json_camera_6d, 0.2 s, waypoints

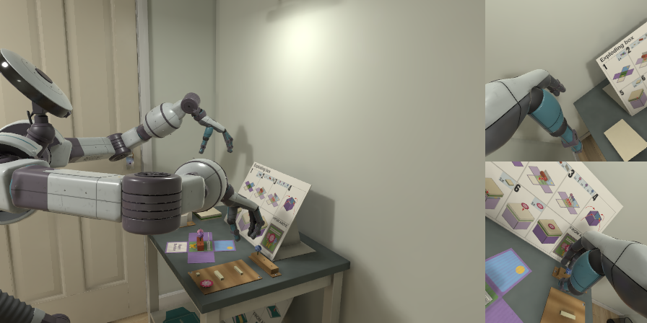R 7 256 1241, 6 99 15, 91 -11 41, 33, tips 21 32 153, 34 85 155, 9 85 154. L -129 -57 1706, -2 98 21, -93 6 -35, 119, tips 22 14 152, 30 -130 154, 6 -130 154. Base. Camera 1400, 2 -98 -21
{"right": {"position": [0.007, 0.256, 1.241], "rotation": [-0.419, -0.110, 0.901, 0.906, -0.111, 0.408], "gripper": 0.033, "thumb": [0.021, 0.032, 0.153], "index": [0.034, 0.085, 0.155], "middle": [0.009, 0.085, 0.154]}, "left": {"position": [-0.129, -0.057, 1.706], "rotation": [0.356, 0.201, -0.913, -0.934, 0.057, -0.352], "gripper": 0.119, "thumb": [0.022, 0.014, 0.152], "index": [0.030, -0.130, 0.154], "middle": [0.006, -0.130, 0.154]}, "base": [0.000, 0.000, 0.000]}

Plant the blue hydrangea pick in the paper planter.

{"right": {"position": [0.037, 0.260, 1.226], "rotation": [-0.465, -0.106, 0.879, 0.883, -0.130, 0.452], "gripper": 0.032, "thumb": [0.021, 0.032, 0.153], "index": [0.034, 0.085, 0.155], "middle": [0.009, 0.085, 0.154]}, "left": {"position": [-0.128, -0.056, 1.706], "rotation": [0.356, 0.201, -0.913, -0.934, 0.056, -0.352], "gripper": 0.119, "thumb": [0.022, 0.014, 0.152], "index": [0.030, -0.130, 0.154], "middle": [0.006, -0.130, 0.154]}, "base": [0.000, 0.000, 0.000]}
